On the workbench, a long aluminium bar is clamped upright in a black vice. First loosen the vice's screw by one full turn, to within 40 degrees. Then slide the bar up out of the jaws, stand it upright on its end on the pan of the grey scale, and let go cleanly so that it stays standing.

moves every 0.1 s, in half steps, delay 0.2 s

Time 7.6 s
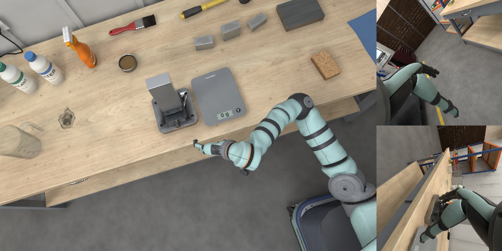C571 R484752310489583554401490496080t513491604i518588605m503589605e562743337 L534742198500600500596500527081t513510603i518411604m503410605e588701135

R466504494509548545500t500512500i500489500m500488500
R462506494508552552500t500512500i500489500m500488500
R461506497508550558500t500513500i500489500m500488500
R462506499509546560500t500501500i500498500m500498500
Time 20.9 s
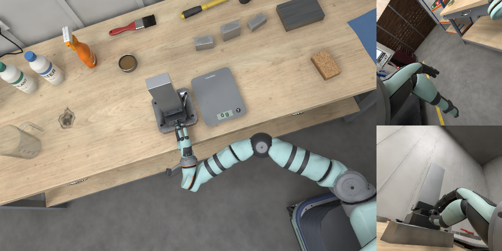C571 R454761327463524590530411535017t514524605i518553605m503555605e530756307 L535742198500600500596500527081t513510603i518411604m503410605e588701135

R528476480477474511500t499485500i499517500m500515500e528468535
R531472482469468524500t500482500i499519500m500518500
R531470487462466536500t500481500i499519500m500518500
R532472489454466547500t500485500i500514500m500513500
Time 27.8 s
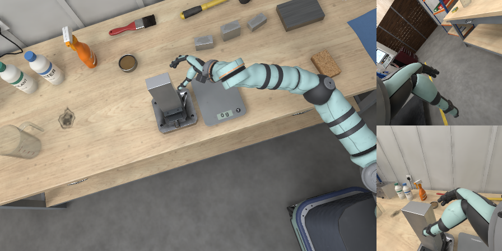C571 R462704353422559478473500596067t513499605i518579606m503579606e570713339 L534717198500600500596500527081t513510603i518411604m503410605e598670140

R467522487t500503500i500497500m500495500
R469520486i500497500m500495500
R475518490t500503500i500497500m500495500
R480514492i500497500m500495500
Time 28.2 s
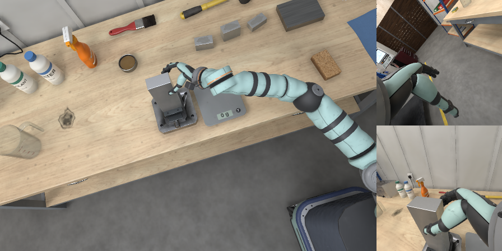C571 R454709351422559478473500596059t513502605i518575606m503572606e563716334 L534717198500600500596500527081t513510603i518411604m503410605e598670140

R486508494t500502500i500496500m500495500
R493502495t500503500m500495500
Ri500496500m500494500 L504496498
Ri500496500m500499500
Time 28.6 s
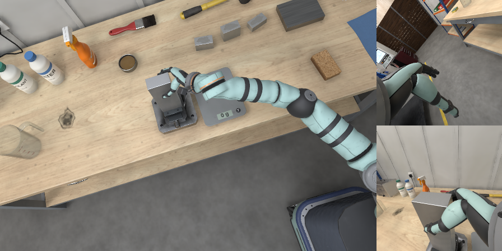C571 R449713350422559478473500596052t513505605i518571606m503567606e558718330 L534717198500600500596500527081t513510603i518411604m503410605e598670140

Rt500503500i500496500
Ri500495499m500501499
Rt500503500i500495500
Rt500503500i500499500
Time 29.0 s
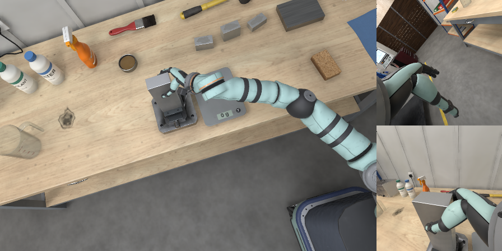C571 R449713350422559478473500596046t513507605i518567606m503566606e558718330 L535717198500600500596500527081t513510603i518411604m503410605e598670140

Rt500504500
Ri500501500
Rt500505499
Rt500505499
Rt500505500
Rt500504500
Rt500504500
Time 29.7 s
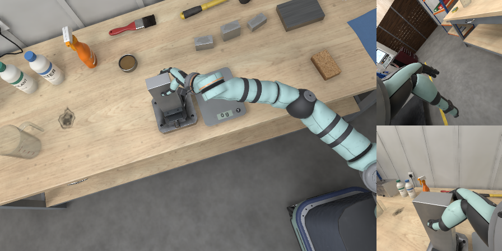C571 R449713349422559478473500596039t513515604i518567606m503567605e558718330 L535717198500600500596500527081t513510603i518411604m503410605e598670140

Rt500504500
Rt499500500i500499500
R504496498t501514496i500489498m500494499
Rt503529490i499479495m500489498
Rt504538482i499473492m500486496
Rt504537483
Rt505538482i500473492m501485496
hold
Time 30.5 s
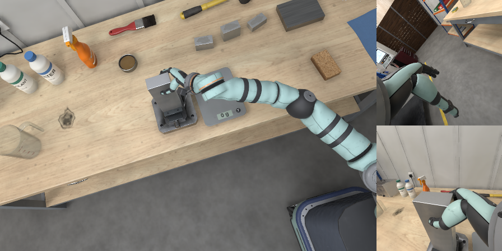C571 R449713349422559478473500596032t513520604i517564605m503565605e558718330 L535717198500600500596500527081t513510603i518411604m503410605e598670140

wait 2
R504492498
R504488498
R505484497
R505482497
R507478496
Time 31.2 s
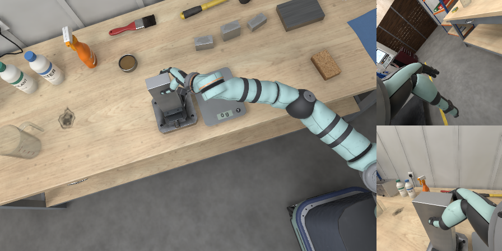C571 R448713350422559478473501596032t513520604i519564605m504564605e557718330 L534717198500600500596500527081t513510603i518411604m503410605e598670140

R509476496
R512474497
R513472496
R513470496
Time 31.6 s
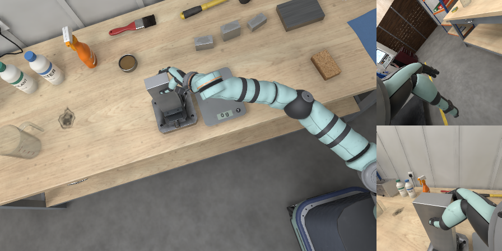C571 R448712350422559478474501596032t511520604i518564605m504564605e557718329 L534717198500600500596500527081t513510603i518411604m503410605e599670140

R514462497
R513464498
R511466495503500501500
R509468496
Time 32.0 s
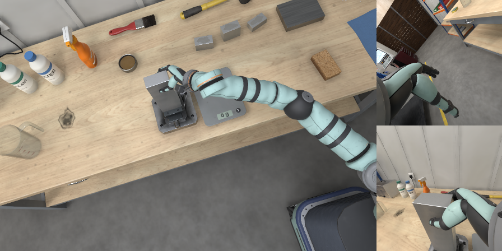C571 R448708350422559478474501596032t511520604i518563605m504564605e556716328 L534717198500600500596500527081t513510603i518411604m503410605e599670140

R511468495
R511472495
R511474495
R512478497
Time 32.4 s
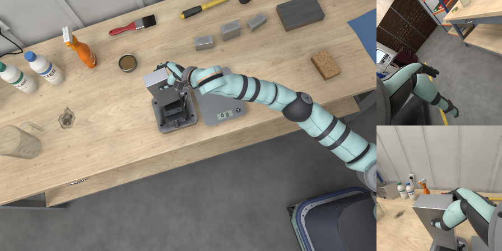C571 R448704350422559478474501596031t506520604i519563605m504565606e555714326 L534717198500600500596500527081t513510603i518411604m503410605e599670140

R512482497
R511484495
Rt513538482
hold
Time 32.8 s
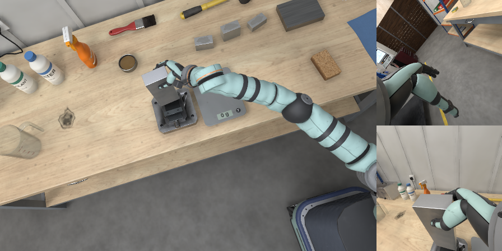C571 R448702350422559478474501596031t507520604i519563605m504565606e554713325 L534717198500600500596500527081t513510603i518411604m503410605e599670140

hold
R516484497
R522486500
R530486503500502500500t508538481
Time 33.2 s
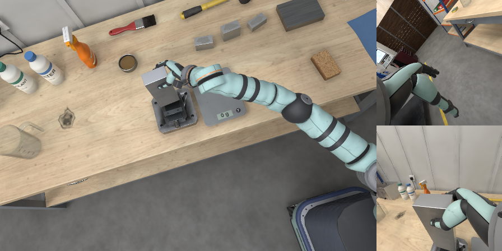C571 R448702350422559478474501596031t508520604i519563605m504565606e554713324 L534717198500600500596500527081t513510603i518411604m503410605e599670140

R539486508
R548486512500502500500
R556486515498504501500
R564488518497504499500
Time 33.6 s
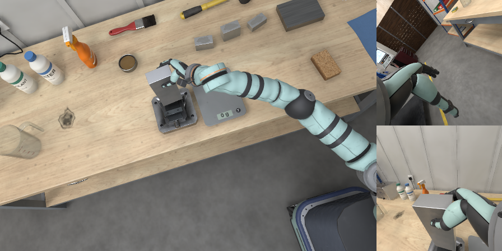C571 R452702351422559479475501597031t506520604i519563605m504565606e558714329 L534717198500600500596500527081t513510603i518411604m503410605e599670140

R570488519497504499500
R573494522497506499500
R573498522496506497500
R570504519
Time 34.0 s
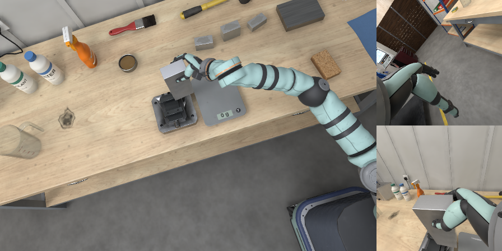C571 R463703356422559480478503597031t504520603i519562605m504565606e569713338 L534717198500600500596500527081t513510603i518411604m503410605e599670140

R565508519499504498500
R561514519499504498500
R557518517499504498500e554464501
R552522515499504498500
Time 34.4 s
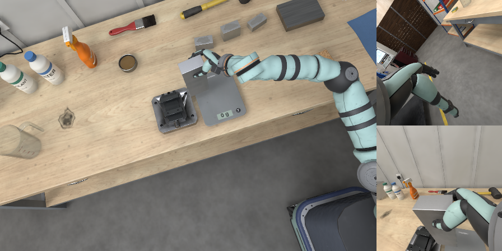C571 R476707360422559482481506598031t503520603i519562605m504565606e587704344 L534717198500600500596500527081t513510603i518411604m503410605e599670140

R546522513499502498500
R541518511499502498500
R536512509499502498500
R529506506500502500500
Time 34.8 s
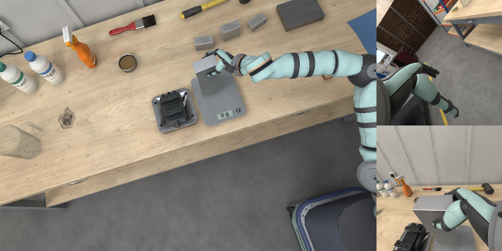C571 R486715364422560482484508598031t503520603i519562605m504565606e599696343 L534717198500600500596500527081t513510603i518411604m503410605e599670140

R526502503500502500500
R521498501
R515492499
R510488497
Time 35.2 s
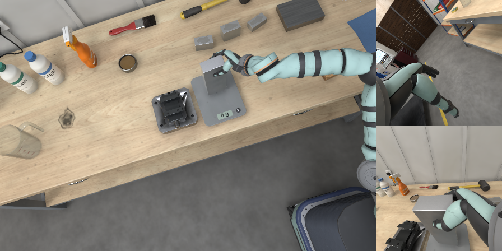C571 R491720366422560483485509598031t502520603i519562605m504566606e604694342 L534717198500600500596500527081t513510603i518411604m503410605e599670140

hold
hold
hold
R509488496
